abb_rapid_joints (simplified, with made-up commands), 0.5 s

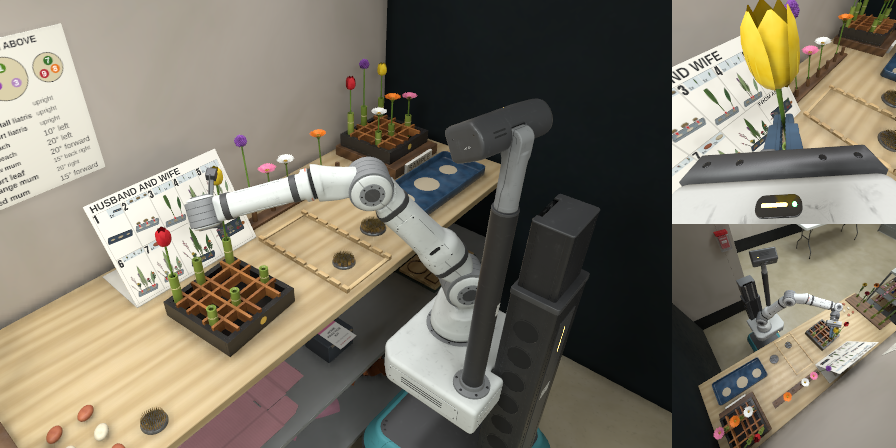R joints -49 33 69 -59 86 102, 608 333 242, 61 -60 -52, -70 -72 -1, 5. Torso joints 296. Base. Camera -425 988 1034, 56 -59 -58, -74 -67 -2
MoveAbsJ [-48.6,33.3,69.0,-59.0,85.9,102.4], v10, fine, tool0;
g_MoveTo 4.6;
Set_torso [296.2];
Set_base [0.0,0.0,0.0];

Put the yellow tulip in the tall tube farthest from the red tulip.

MoveAbsJ [-48.6,36.6,74.9,-59.6,82.1,109.5], v150, fine, tool0;
g_MoveTo 20.0;
Set_base [0.1,0.0,0.0];
